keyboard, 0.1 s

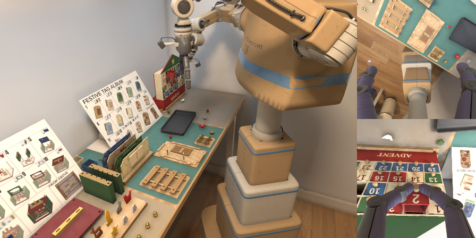R -27 463 1333, -45 87 21, -44 -1 -90, 7, tips 0 -12 146, 0 12 147. L 9 299 828, 0 100 0, -14 0 99, 126, tips 0 75 146, 0 -74 147. Base. Camera 679, -2 49 87, 100 5 0

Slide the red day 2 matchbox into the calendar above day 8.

R> a4 w2 x7
